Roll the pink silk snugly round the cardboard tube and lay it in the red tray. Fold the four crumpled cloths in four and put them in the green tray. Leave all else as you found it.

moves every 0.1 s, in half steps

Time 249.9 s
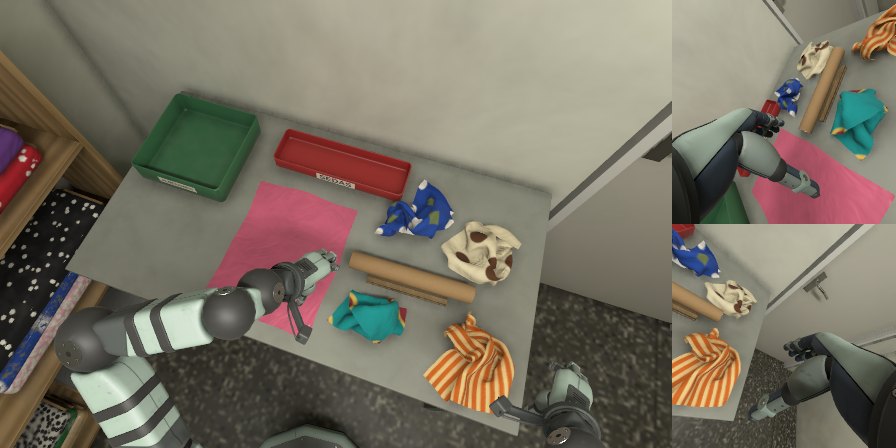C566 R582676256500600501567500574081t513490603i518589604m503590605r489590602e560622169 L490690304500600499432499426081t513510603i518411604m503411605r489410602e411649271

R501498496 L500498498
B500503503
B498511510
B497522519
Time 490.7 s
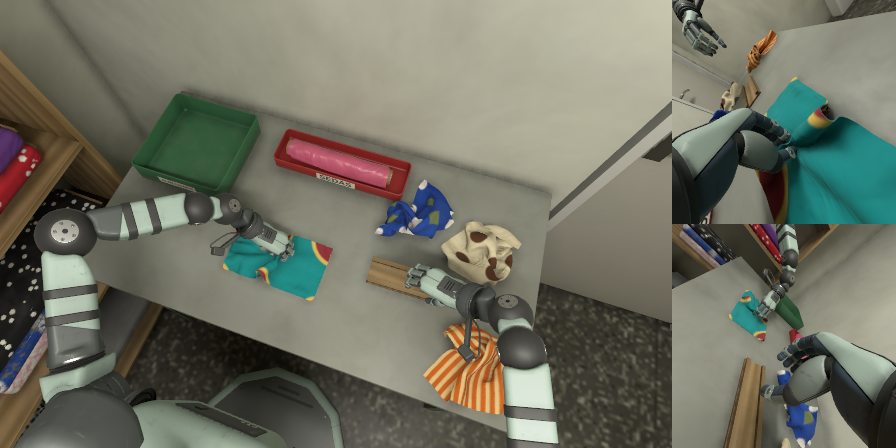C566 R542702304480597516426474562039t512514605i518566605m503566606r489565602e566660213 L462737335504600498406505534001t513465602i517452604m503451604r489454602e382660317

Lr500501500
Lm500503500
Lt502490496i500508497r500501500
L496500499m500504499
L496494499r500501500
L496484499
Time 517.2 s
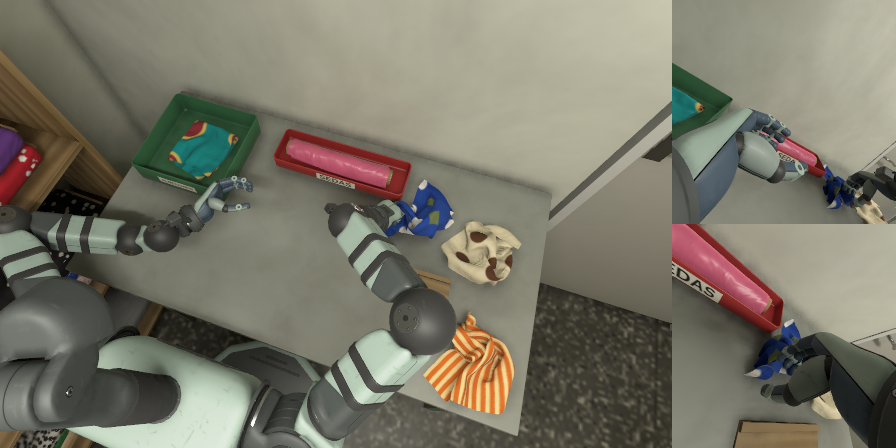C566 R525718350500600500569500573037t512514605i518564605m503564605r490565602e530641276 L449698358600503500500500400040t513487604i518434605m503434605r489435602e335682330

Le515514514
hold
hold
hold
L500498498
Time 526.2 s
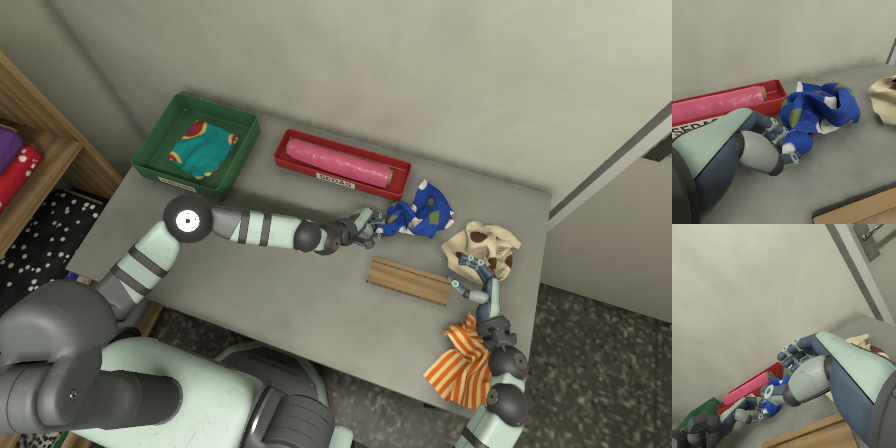C566 R563698314423500564564501577039t512514605i518566605m503566606r490565602e545711206 L527734351563577489483500401013t513473604i518447605m504447605r489449602e430668329

Lt500501500i500499500m499500500
Lt500501500i500499500m499500500
Lt500497499i500502500m500502499r500505500
Lt500500501i500501500m500502500r500503500
Lt500498501i500503501m500503501
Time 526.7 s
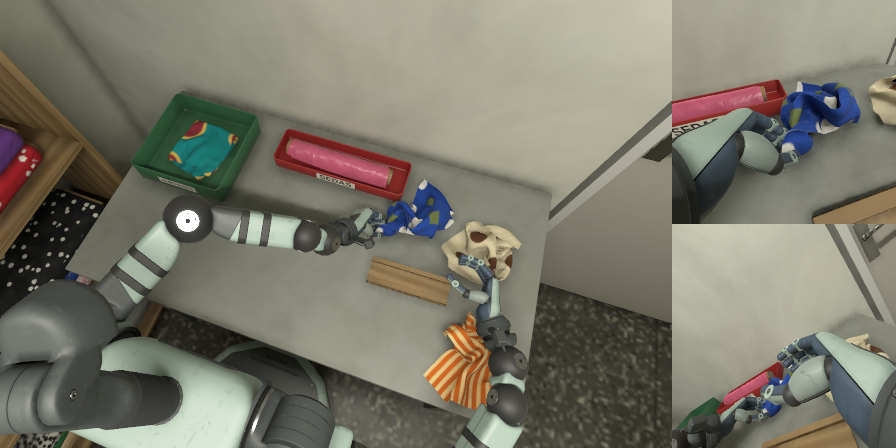C566 R563698314423500564564501577039t512514605i518566605m503566606r490565602e545711206 L527734351563577489483500401009t513471603i518449605m503449605r489451603e430668329

Lt500498500i500501500m500501500r500503500
Lt500501500i500500501r500502500
Lt500499500i500501500r500499500
Lt500499500i500503500m500502500r500503500
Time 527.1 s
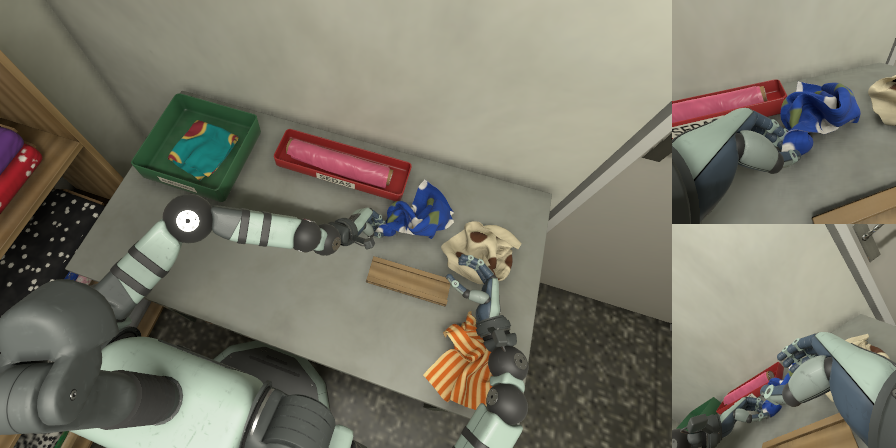C566 R563698314423500564564501577039t512514605i518566605m503566606r490565602e545711206 L527734351563577489483500401008t513471604i518450606m503451605r489453602e430668329

Lt500496500i500506499m500504500r500506500
Lt500496500i500506500
Lt500496500i500505500m500504500r500506499
Lt500496500i500506499m500504500
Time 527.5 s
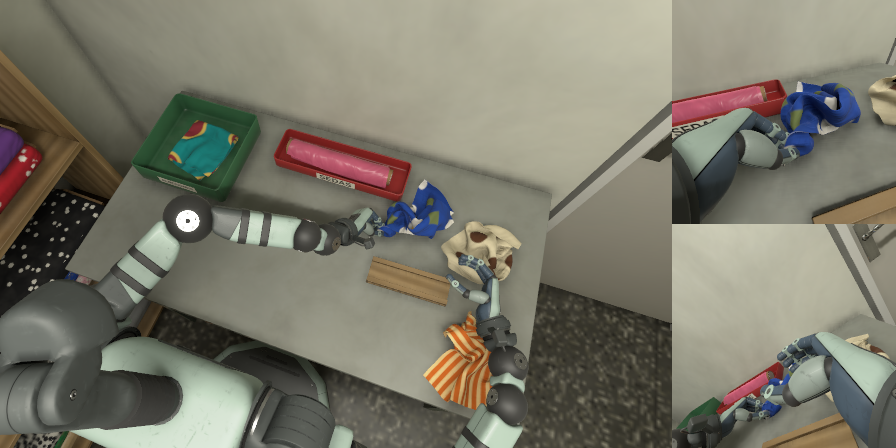C566 R563698314423500564564501577039t512514605i518566605m503566606r490565602e545711206 L527734351563577489483500401000t513467605i518455606m503455605r489459602e430668329

Lt500495500i500507498m500504500
Lt500493499m500505500
Lt500497499i499503499m500505500
Lt501490497i499507498m501502499
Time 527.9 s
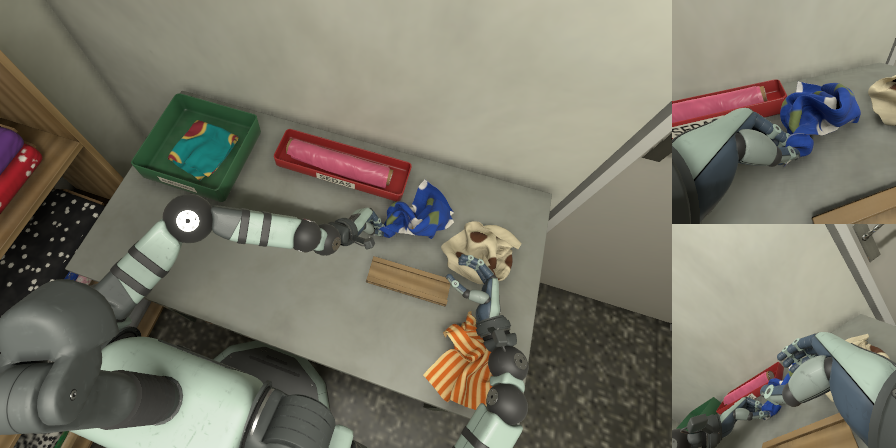C566 R563698314423500564564501577039t512514605i518566605m503566606r490565602e545711206 L527734351563577489483500401000t512468606i518457606m503459606r489461602e430668329

Lt502483494i498511496m501503497
Lt503477491i498514494m501505496
hold
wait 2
Li497512495
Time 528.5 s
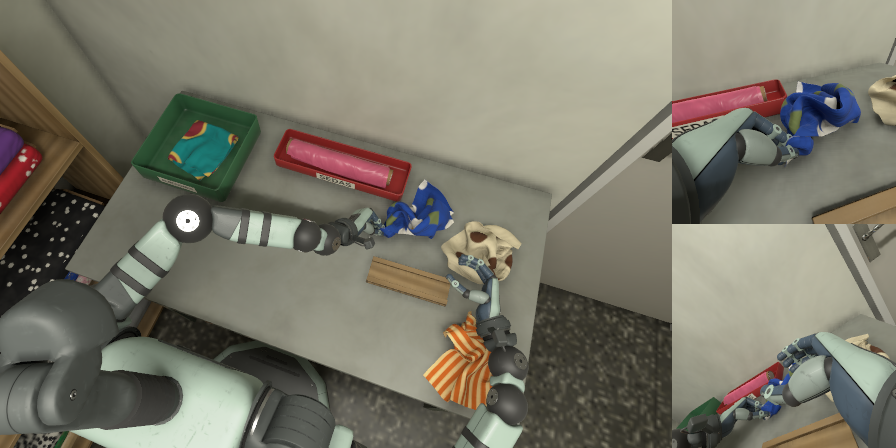C566 R563698314423500564564501577039t512514605i518566605m503566606r490565602e545711206 L527734351563577489483500401000t512466605i519459605m504458605r489461602e430668329

hold
hold
hold
L496480499502502500500
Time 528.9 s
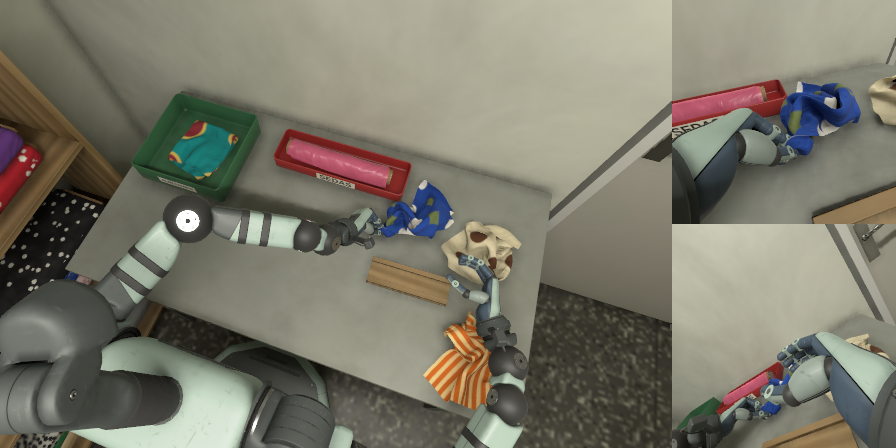C566 R563698314423500564564501577039t512514605i518566605m503566606r490565602e545711206 L527734351563577489483500401000t511466605i517458605m504459605r489461602e430668329

L494460500504506501500
L491442502505510503500
L489428503505512503500
L485420502509514506500
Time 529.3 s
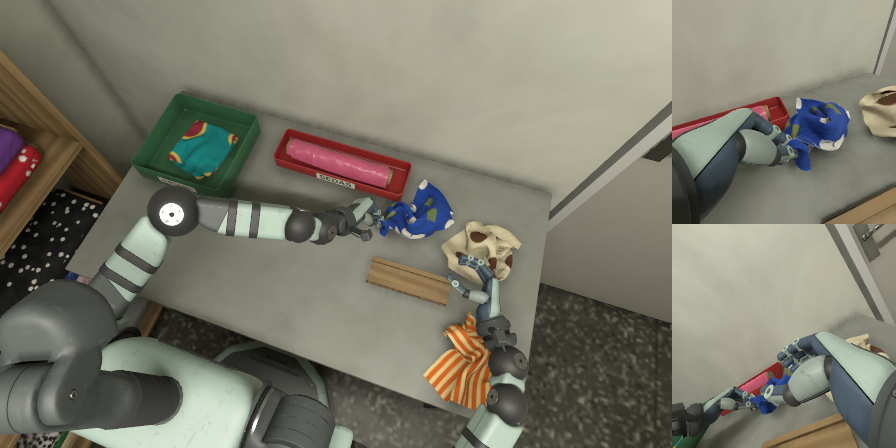C566 R563698314423500564564501577039t512514605i518566605m503566606r490565602e545711206 L525720352560579488475504403000t511466605i517458605m504459605r489461602e427660329

L481420501515514508500
L480420499516514508500
L478420498516514510500
L476422498516514510500
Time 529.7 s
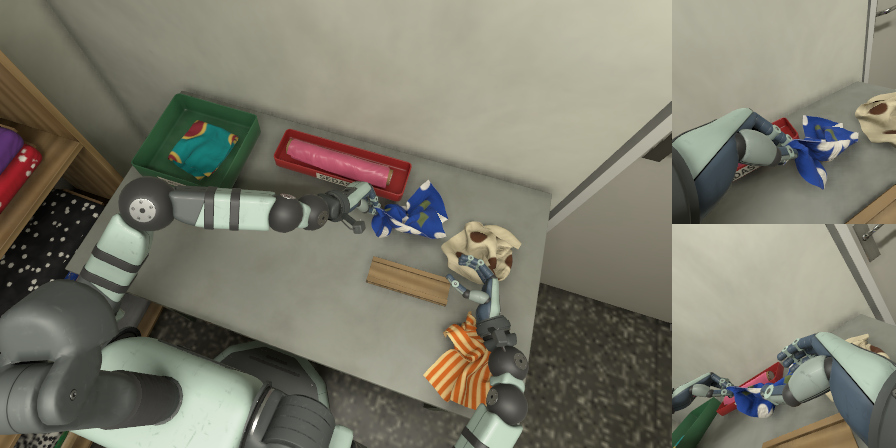C566 R563698314423500564564501577039t512514605i518566605m503566606r490565602e545711206 L521703352553584492464513408000t510466605i517458605m504459605r489461602e421648326

L475422500516512510500e477460486
L476422498516512510500
L476424498516512508500
L472424495518510509500
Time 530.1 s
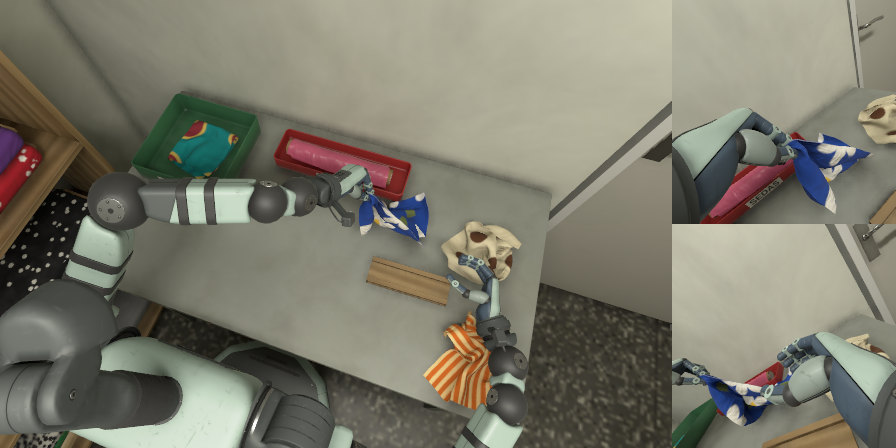C566 R563698314423500564564501577039t512514605i518566605m503566606r490565602e545711206 L516687353546589498455522414000t510466605i517458605m504458605r489461602e415638322

L469424494519508507500
L469424492519506505500
L467426493519506507500
L467426493521506507500m500505498
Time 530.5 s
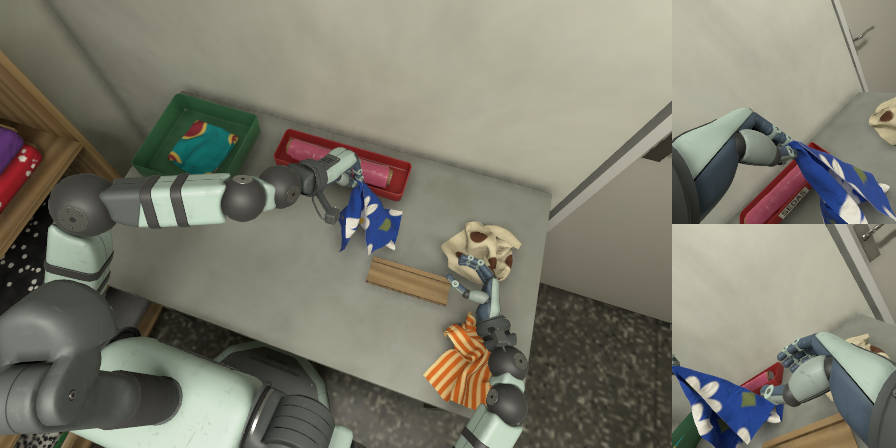C566 R563698314423500564564501577039t512514605i518566605m503566606r490565602e545711206 L509670352542590509449532420000t510466605i517458605m503458605r489461602e409629316

L467426493521506505500
L467426492519506505500
L467426492519504507500
L468428490521500507500
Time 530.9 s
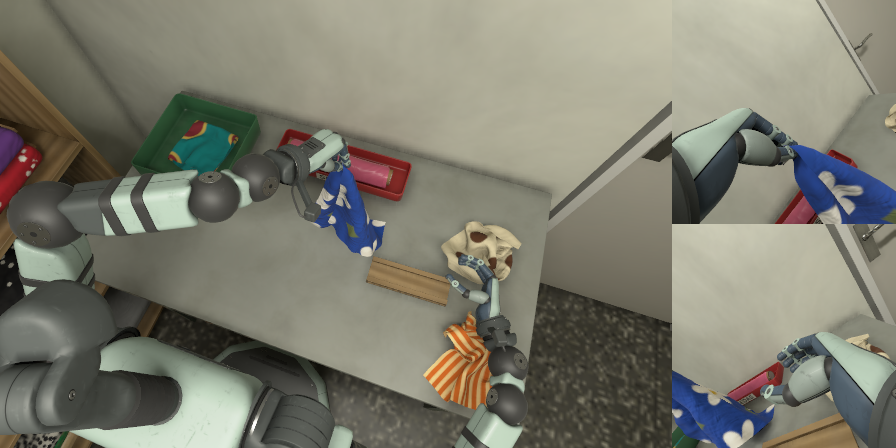C566 R563698314423500564564501577039t512514605i518566605m503566606r490565602e545711206 L502654351538590522444541428000t510465605i517458605m503459605r489461602e402622309

L469430486521496507500
L470434486519496505500
L474440489517496504500
L477454492514496503500e497492479
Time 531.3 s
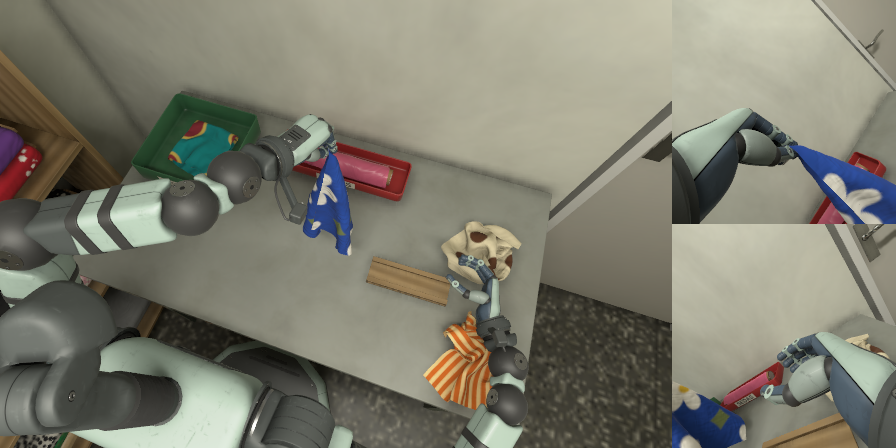C566 R563698314423500564564501577039t512514605i518566605m503566606r490565602e545711206 L496640348533587536445549433000t510465605i517458605m503459605r489461602e399617300

L485470494510498502500
L490486498
hold
L497498497
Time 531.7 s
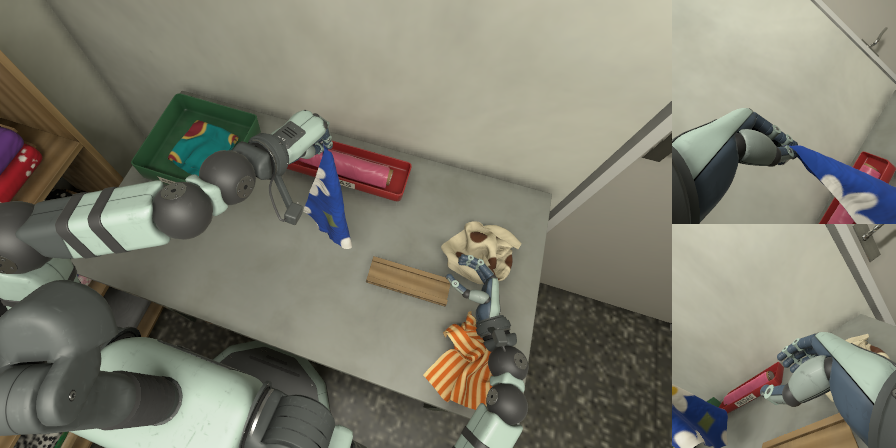C566 R563698314423500564564501577039t512514605i518566605m503566606r490565602e545711206 L495638348532586538444550434000t510465605i517458605m503459605r489461602e398616298

hold
hold
hold
hold
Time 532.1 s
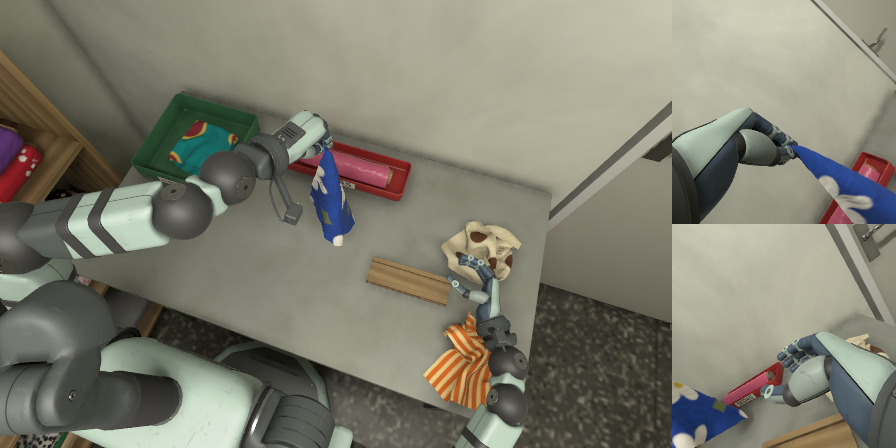C566 R563698314423500564564501577039t512514605i518566605m503566606r490565602e545711206 L495637348533586538444550434000t510465605i517458605m503459605r489461602e398616298

hold
hold
hold
hold
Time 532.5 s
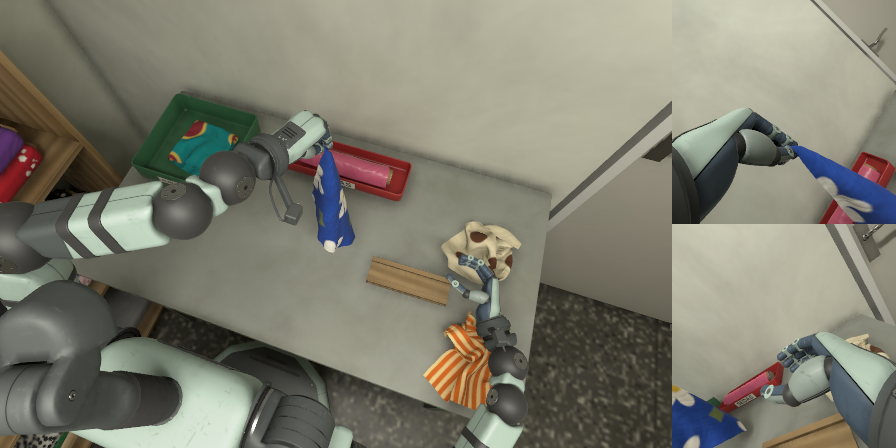C566 R563698314423500564564501577039t512514605i518566605m503566606r490565602e545711206 L495637348533586538444550434000t510465605i517458605m503459605r489461602e398616298

hold
hold
hold
hold
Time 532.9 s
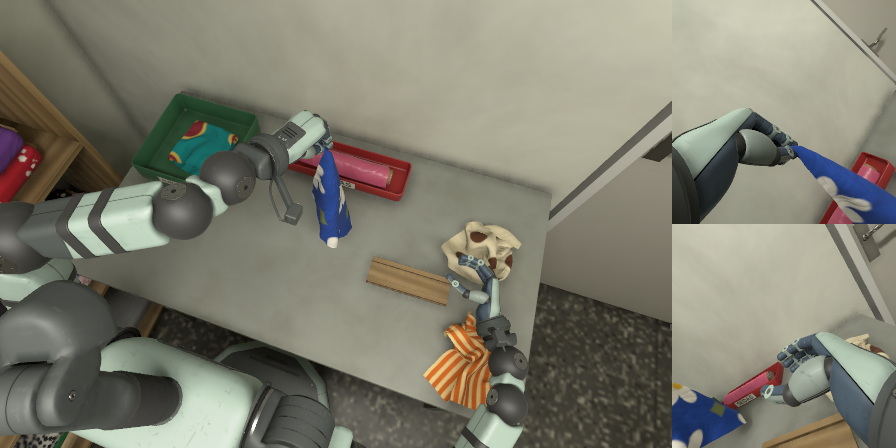C566 R563698314423500564564501577039t512514605i518566605m503566606r490565602e545711206 L495637348533586538444550434000t510465605i517458605m503459605r489461602e398616298

hold
hold
hold
hold
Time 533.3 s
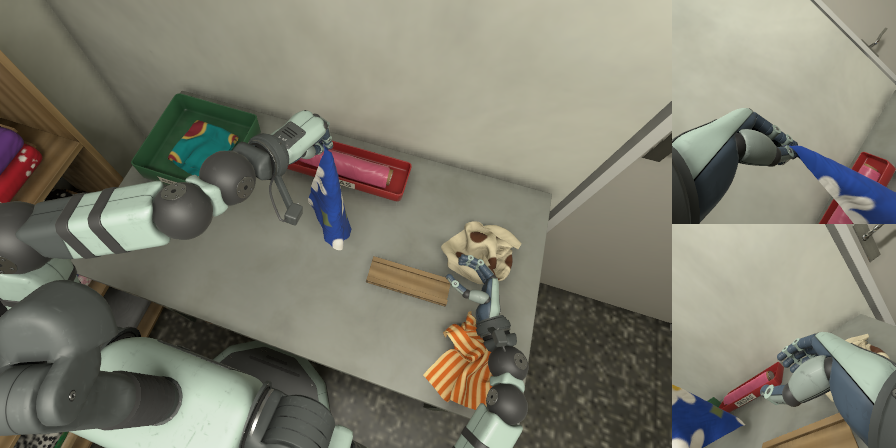C566 R563698314423500564564501577039t512514605i518566605m503566606r490565602e545711206 L495637348533586538444550434000t510465605i517458605m503459605r489461602e398616298

hold
hold
hold
hold
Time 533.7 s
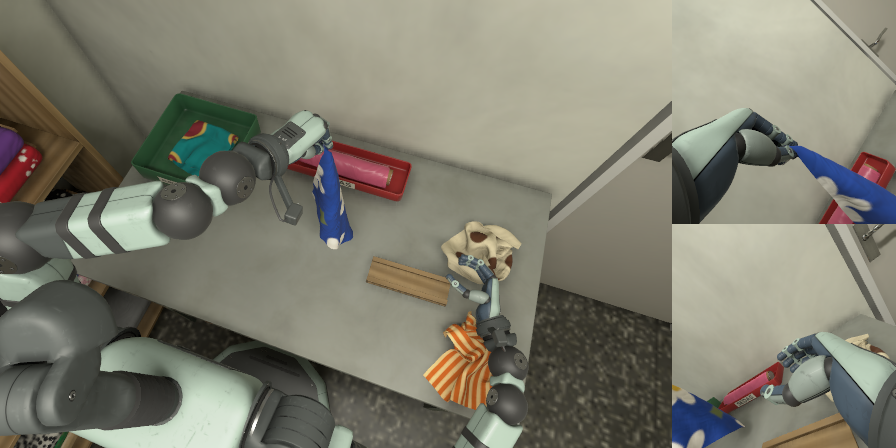C566 R563698314423500564564501577039t512514605i518566605m503566606r490565602e545711206 L495637348533586538444550434000t510465605i517458605m503459605r489461602e398616298

hold
hold
hold
hold
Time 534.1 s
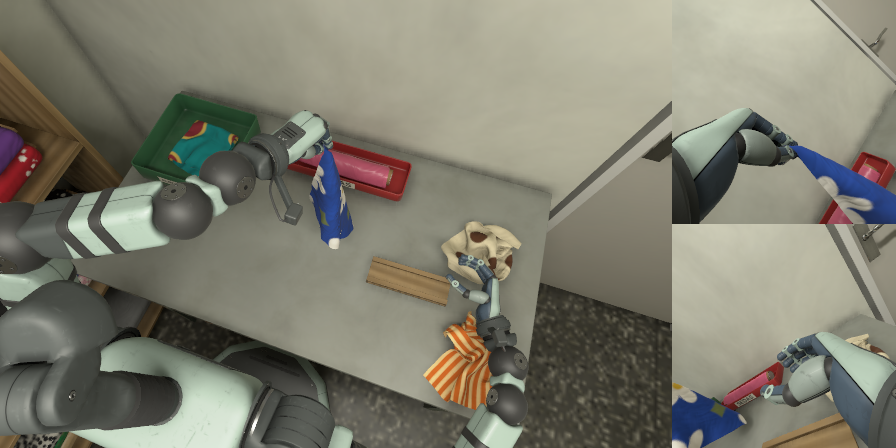C566 R563698314423500564564501577039t512514605i518566605m503566606r490565602e545711206 L495637348533586538444550434000t510465605i517458605m503459605r489461602e398616298

hold
hold
hold
hold
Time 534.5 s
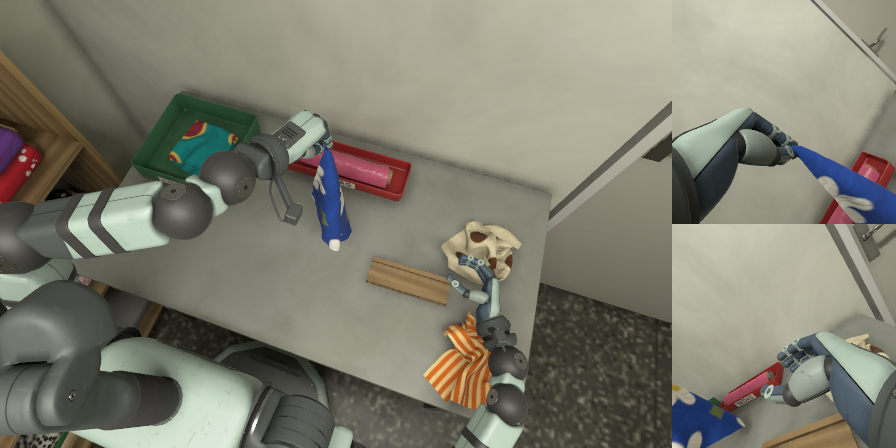C566 R563698314423500564564501577039t512514605i518566605m503566606r490565602e545711206 L495637348533586538444550434000t510465605i517458605m503459605r489461602e398616298

hold
hold
hold
hold
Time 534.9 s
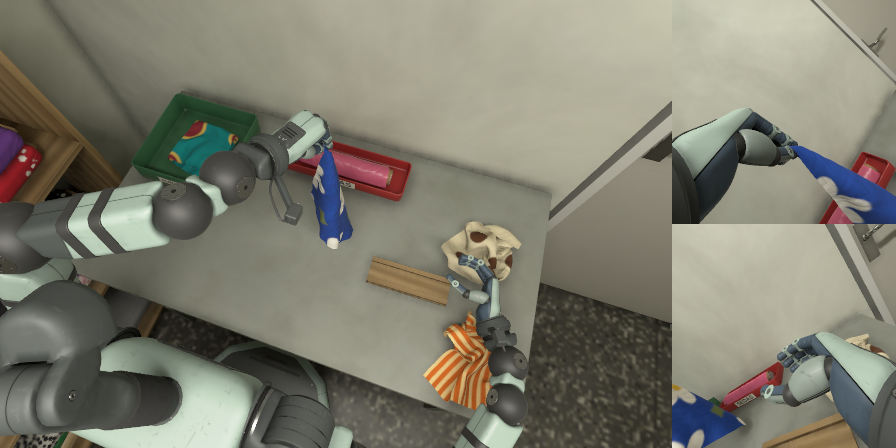C566 R563698314423500564564501577039t512514605i518566605m503566606r490565602e545711206 L495637348533586538444550434000t510465605i517458605m503459605r489461602e398616298

hold
hold
hold
hold
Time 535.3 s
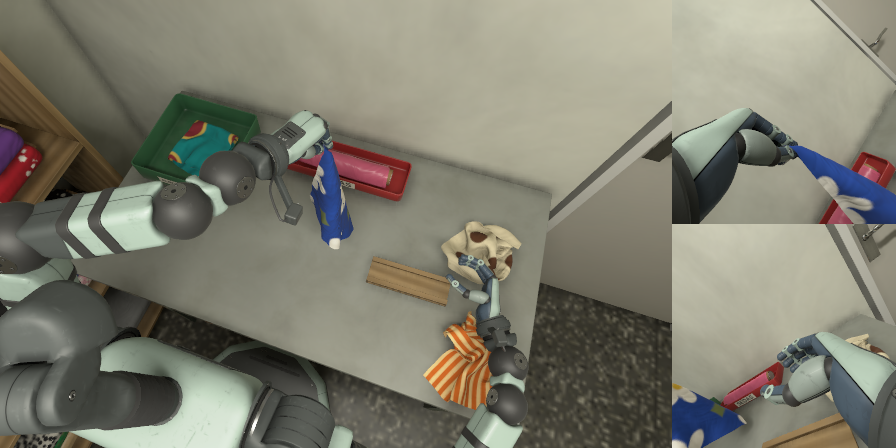C566 R563698314423500564564501577039t512514605i518566605m503566606r490565602e545711206 L495637348533586538444550434000t510465605i517458605m503459605r489461602e398616298

hold
hold
hold
hold
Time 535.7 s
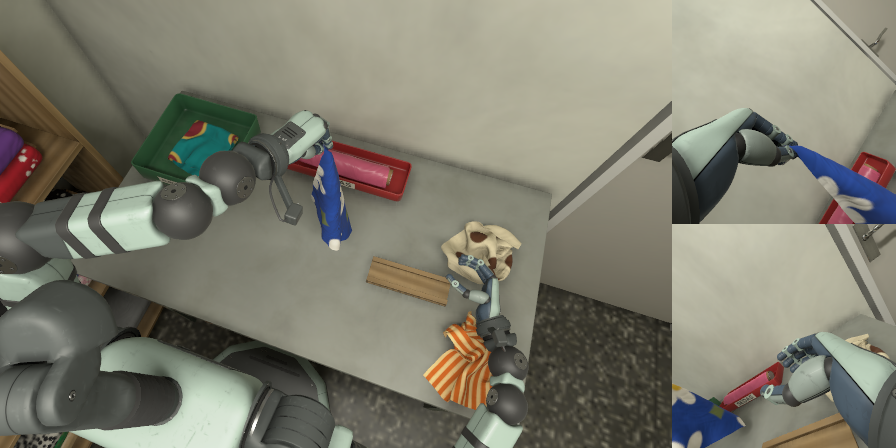C566 R563698314423500564564501577039t512514605i518566605m503566606r490565602e545711206 L495637348533586538444550434000t510465605i517458605m503459605r489461602e398616298

hold
hold
hold
hold
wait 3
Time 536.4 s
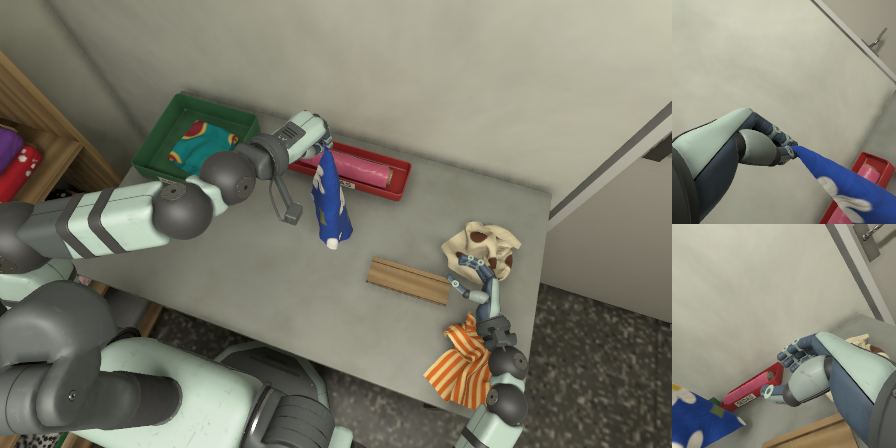C566 R563698314423500564564501577039t512514605i518566605m503566606r490565602e545711206 L495637348533586538444550434000t510465605i517458605m503459605r489461602e398616298

hold
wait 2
L495498503505498503500
L494498507509498506500
L494498509514498512500
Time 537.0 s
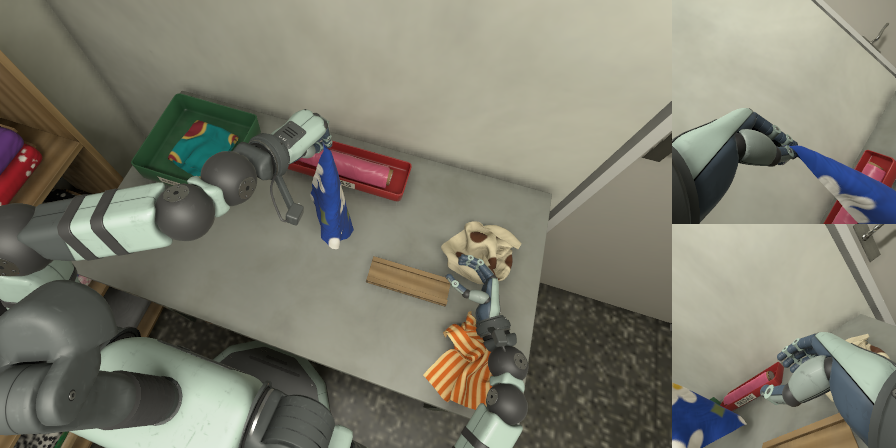C566 R563698314423500564564501577039t512514605i518566605m503566606r490565602e545711206 L495637349530586541444551435000t510465605i517458605m503459605r489461602e399616297

L491498512519498515500
L491498512521498516500
L491496512519498515500
L490496514519498515500e516502496
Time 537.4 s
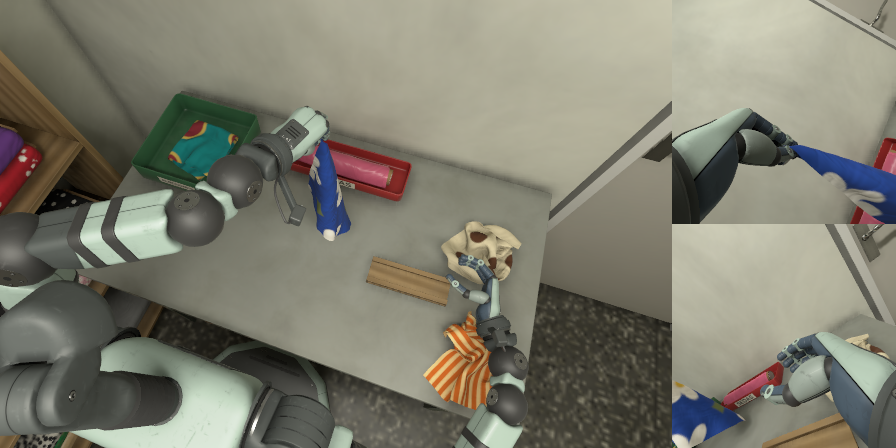C566 R563698314423500564564501577039t512514605i518566605m503566606r490565602e545711206 L493637352519582554438553442000t510465605i517458605m503459605r489461602e402616294

L490498514521498514500e514504503
L490500514521496514500e514504502
L491500512519496515500e514504502
L491498510516498517500e513506505
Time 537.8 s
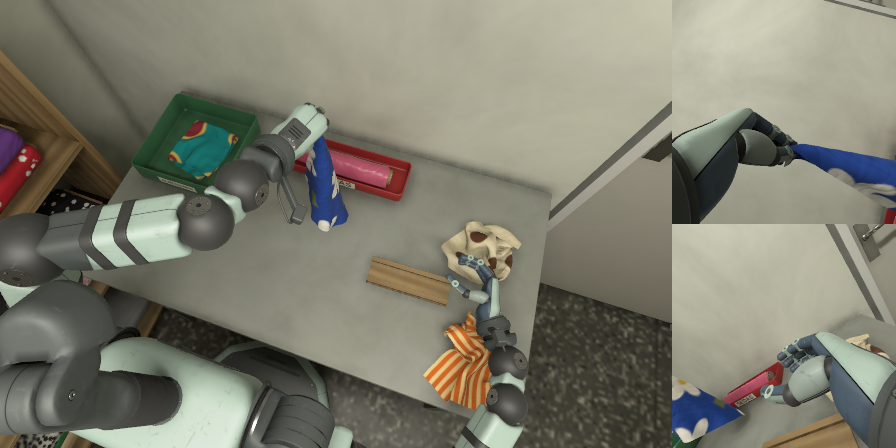C566 R563698314423500564564501577039t512514605i518566605m503566606r490565602e545711206 L491637356510575565434554448000t510465605i517458605m503459605r489461602e404616294

L491500510514500518500e512508509
L494500509511502521500t505480492e514508512
L494500509506504524500e515506506
L492500506504504524500e515504498
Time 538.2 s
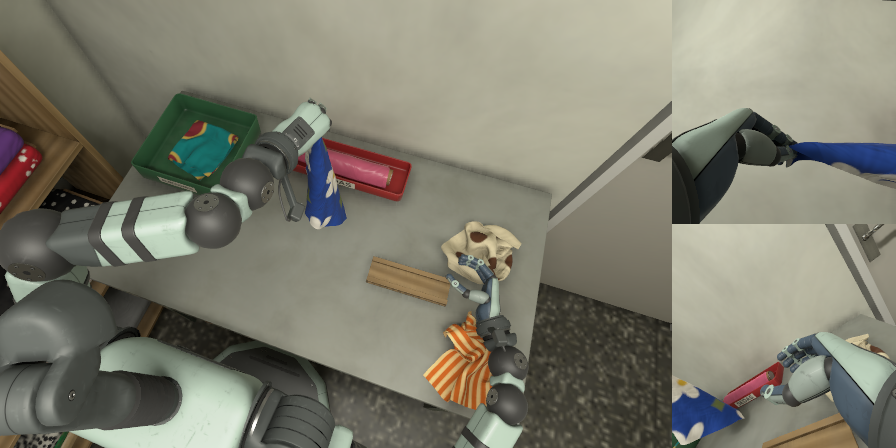C566 R563698314423500564564501577039t512514605i518566605m503566606r490565602e545711206 L490637359499569572424546454000t510465605i517458605m503458605r489461602e406618296

L493500504506504524500
L493500504506504524500
L494502507504504524500
L494500507504504524500
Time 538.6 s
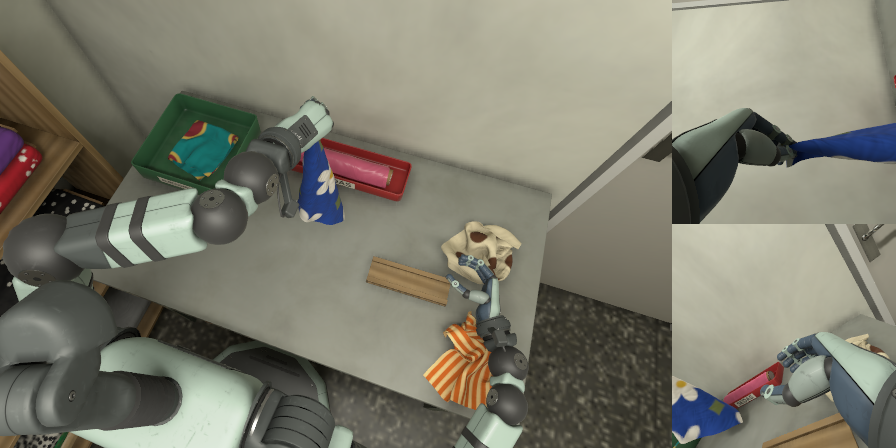C566 R563698314423500564564501577039t512514605i518566605m503566606r490565602e545711206 L489637360489566575416535458000t509464605i517458605m503458605r489461602e409618294

L494500507506502524500
L493500504507504522500
L493502504505504522500e516508502
L492502506504504524500
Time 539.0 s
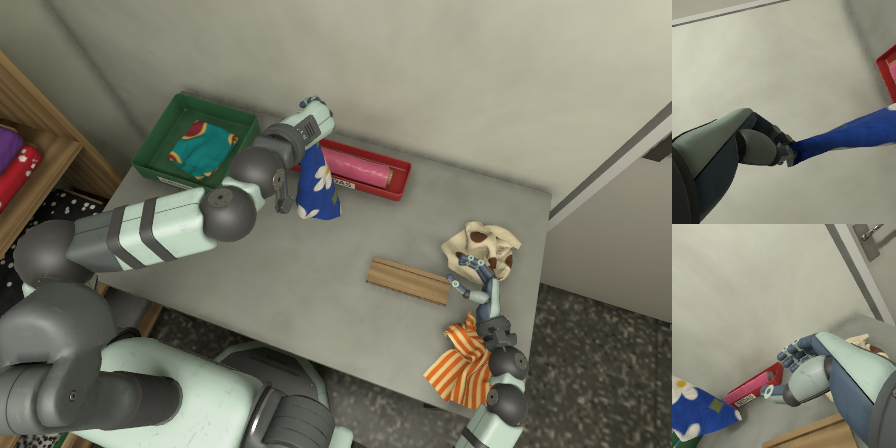C566 R563698314423500564564501577039t512514605i518566605m503566606r490565602e545711206 L488637362480560578410521461000t509464605i517458605m503458605r489461602e412619293

L494502507504504524500e522512502
L495502505505502522500m501506497e521510499
L495502505505502520500
L493500502504502516500e515508504
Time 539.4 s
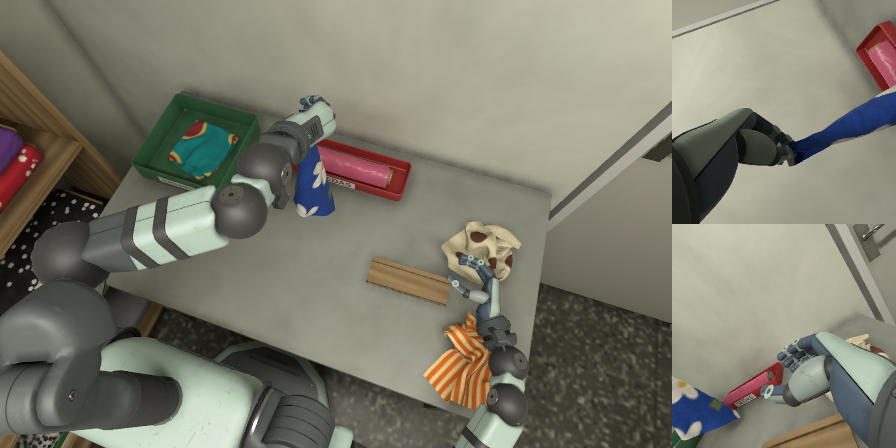C566 R563698314423500564564501577039t512514605i518566605m503566606r490565602e545711206 L487638364472552581407504464000t509464605i517458605m503458605r489461602e416621293

L494500500501502511500
hold
hold
hold
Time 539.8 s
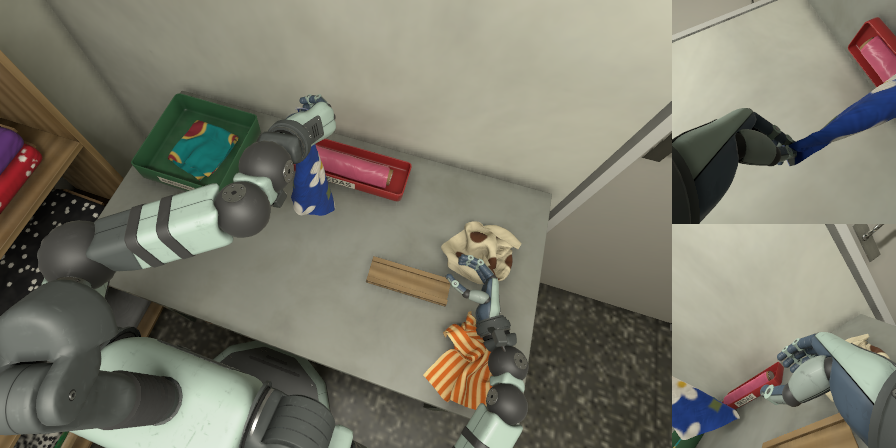C566 R563698314423500564564501577039t512514605i518566605m503566606r490565602e545711206 L487638364470550581406500465000t509464605i517458605m503458605r489461602e417621294

hold
hold
hold
hold
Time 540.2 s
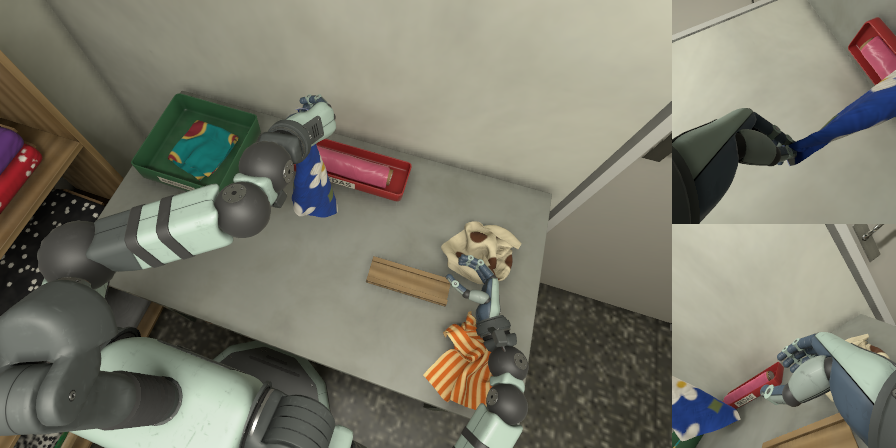C566 R563698314423500564564501577039t512514605i518566605m503566606r490565602e545711206 L487638364470550581406500465000t509464605i517458605m503458605r489461602e417621294

hold
hold
hold
hold
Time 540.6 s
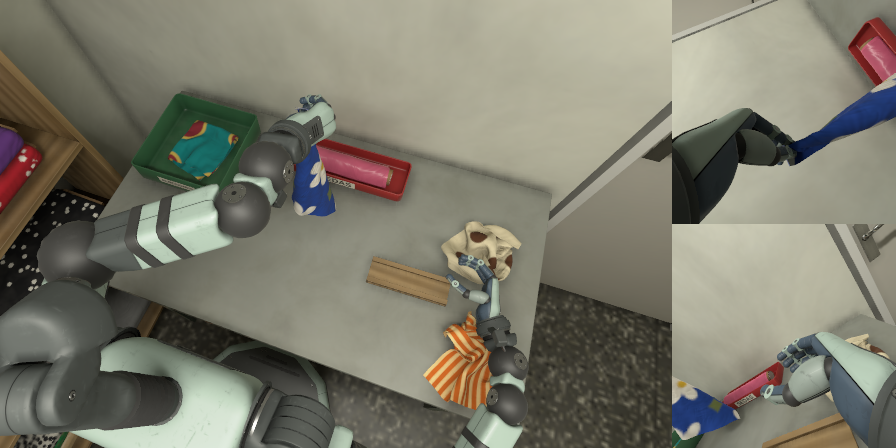C566 R563698314423500564564501577039t512514605i518566605m503566606r490565602e545711206 L487638364470550581406500465000t509464605i517458605m503458605r489461602e417621294

hold
hold
hold
hold
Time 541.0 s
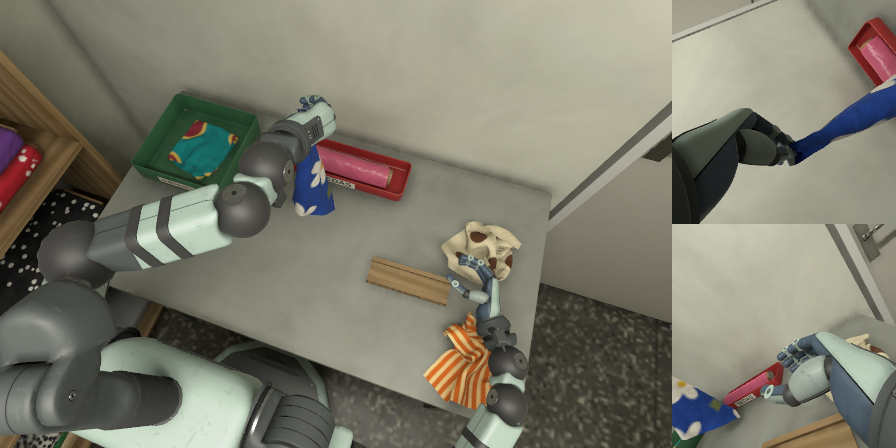C566 R563698314423500564564501577039t512514605i518566605m503566606r490565602e545711206 L487638364470550581406500465000t509464605i517458605m503458605r489461602e417621294

hold
hold
hold
hold
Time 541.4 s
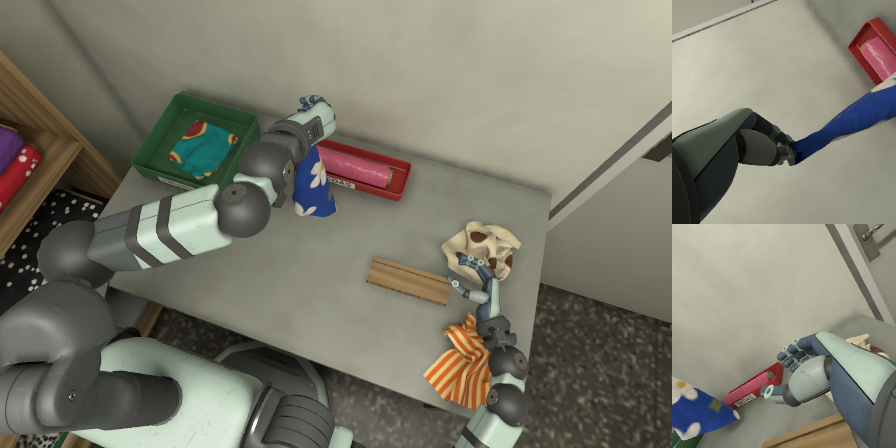C566 R563698314423500564564501577039t512514605i518566605m503566606r490565602e545711206 L487638364470550581406500465000t509464605i517458605m503458605r489461602e417621294

hold
hold
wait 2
L492498500498498493500
L487498503493494488500
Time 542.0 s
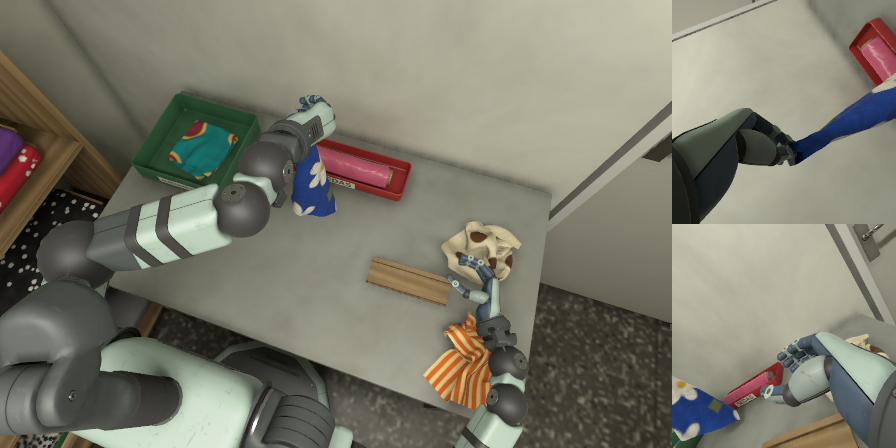C566 R563698314423500564564501577039t512514605i518566605m503566606r490565602e545711206 L487638364470551581406500465000t509464605i517458605m503458605r489461602e416621294

L481498503487492480500
L478496505482490475500
L476496506482488473500
L476498506482488473500
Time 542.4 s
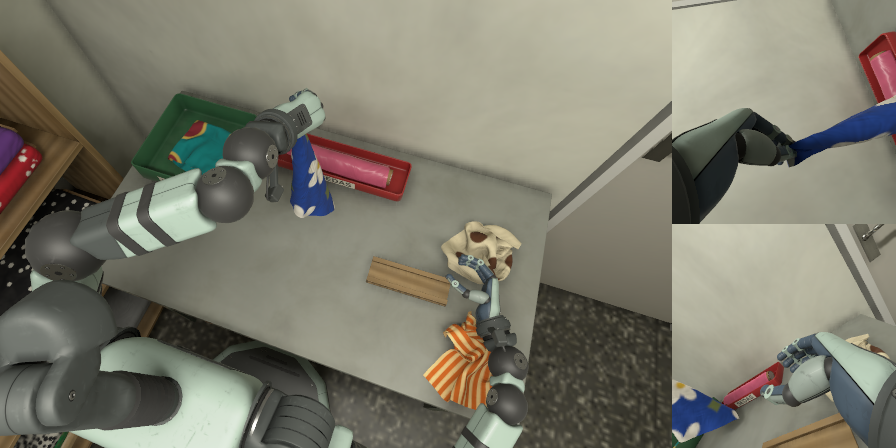C566 R563698314423500564564501577039t512514605i518566605m503566606r490565602e545711206 L483638366475565571411513457000t509464605i517458605m503458606r489461602e412620297

L474498506482488473500
L474496506481488470500
L476496506481488470500
L474498506482488473500
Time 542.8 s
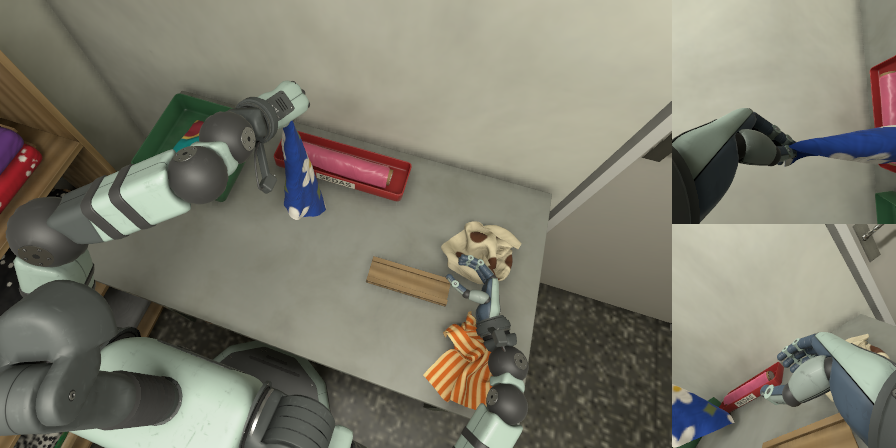C566 R563698314423500564564501577039t512514605i518566605m503566606r490565602e545711206 L478638367484579559419524446000t509464605i517458605m503458606r489461602e405620302

L474498506482488473500e475506527
L476496506482488473500e474506528
L475498508480488472500e471504524
L474498506480488472500e469504523
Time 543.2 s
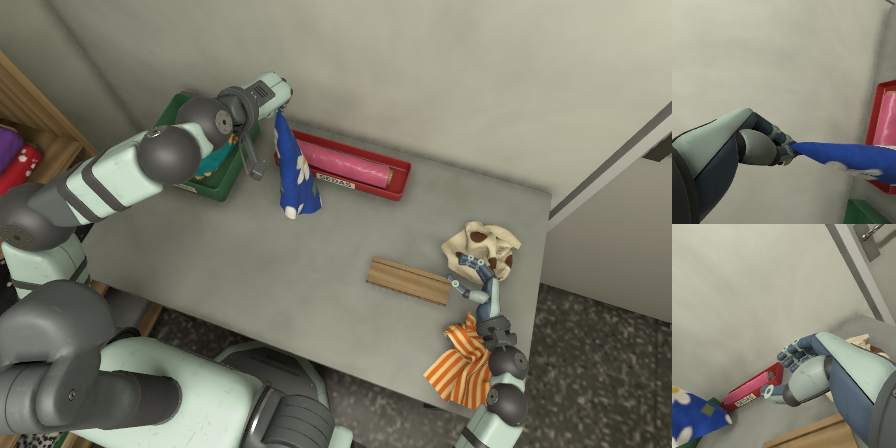C566 R563698314423500564564501577039t512514605i518566605m503566606r490565602e545711206 L474638368497589546431531435000t510464605i517458605m503458606r489461602e398620308

L476498504482488473500e470506521
L480498505482488473500e474508520
L484498506485486471500
L486500505485484471500
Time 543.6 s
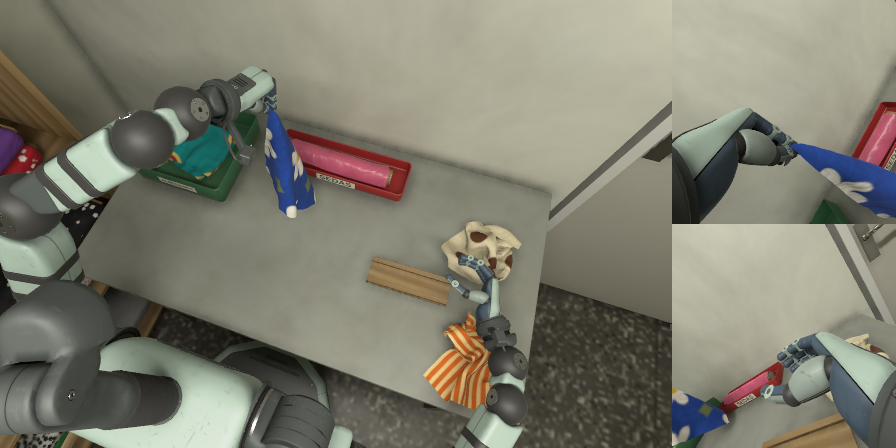C566 R563698314423500564564501577039t512514605i518566605m503566606r490565602e545711206 L471638369511593535443535425000t510464605i517458605m503458606r489461602e392622312

L488500505484484473500
L488500505484484473500
L488500505484484473500
L488500505485486471500e480504507
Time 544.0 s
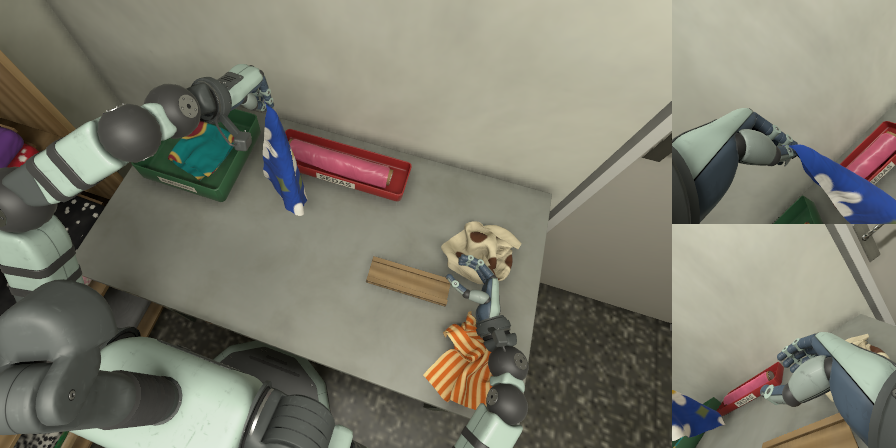C566 R563698314423500564564501577039t512514605i518566605m503566606r490565602e545711206 L469638371529593525463535414000t510464605i517458605m503458606r489461602e387623315

L491500504485486471500e480504507
L489500503484484473500
L488502505484484473500
L488502505485484471500
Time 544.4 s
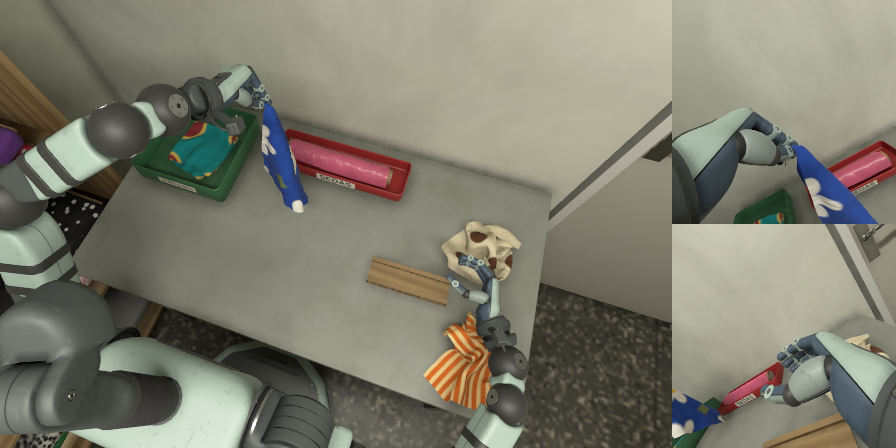C566 R563698314423500564564501577039t512514605i518566605m503566606r490565602e545711206 L468638372545587518481530406000t510464605i517458605m503458606r489461602e383625318

L489502503483486471500
L491500504484486473500
L491500504486482474500
L491502502486482474500
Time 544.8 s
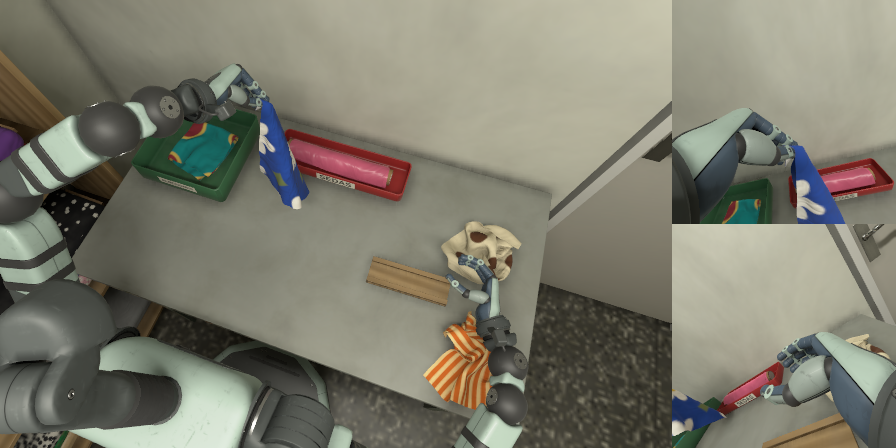C566 R563698314423500564564501577039t512514605i518566605m503566606r490565602e545711206 L467639373559579515496521402000t510464605i517458605m503458606r489461602e378627321

L494500500488478476500
L496500499489474479500e507490489
L497500497489474479500e509482480
L497500497491474479500
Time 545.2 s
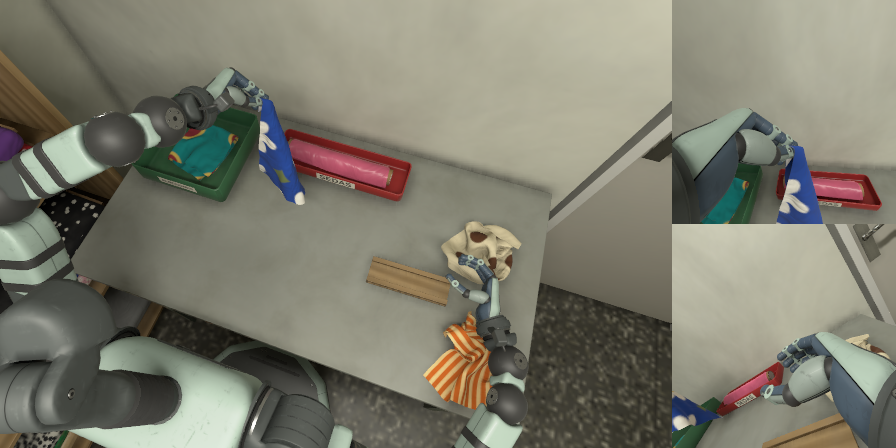C566 R563698314423500564564501577039t512514605i518566605m503566606r490565602e545711206 L467639373570568520519510402000t510464605i517458605m503458606r489461602e378626319

L496500499491472479500e516488486
L496502499488472481500
L499500498488474481500e522484479
L498500500491474479500e521484474
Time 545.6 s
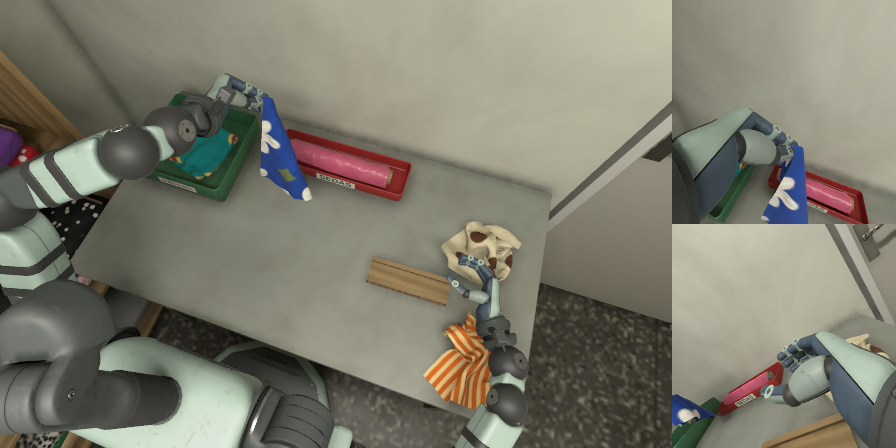C566 R563698314423500564564501577039t512514605i518566605m503566606r490565602e545711206 L467639374575559530539497408000t510464605i517458605m503458606r489461602e382623315

L497500497491472479500e523486475
L497500497488472481500e529486476
L498500500490472481500e534486474
L498500500490472483500e538488473
